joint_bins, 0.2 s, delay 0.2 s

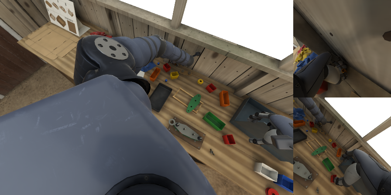R joints 49 39 -48 130 52 -88 31, 440 -81 1183, -1 0 -100, 77 63 0, 60, tips 15 9 124, 24 84 125, 6 85 126, -10 40 65, -22 38 59. L joints 55 34 -96 41 37 -64 132, 591 496 866, 16 12 -98, 2 -99 -12, 10, tips 15 -32 124, 24 -57 125, 6 -57 125, -10 -40 65, -22 -39 59. Torso joints 899. Base. Head 62 66. Camera 78 53 1587, 19 36 -91, 88 -47 0

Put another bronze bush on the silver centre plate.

128 128 128 128 128 128 128 162 128 128 128 128 128 128 128 128 128 128 128 128 128 128 128 137 149 119 173 123 116 137 0 128 128 128 128 129 127 128 129 127 128 128 127 128 128 127 127 128 128 128 128 128
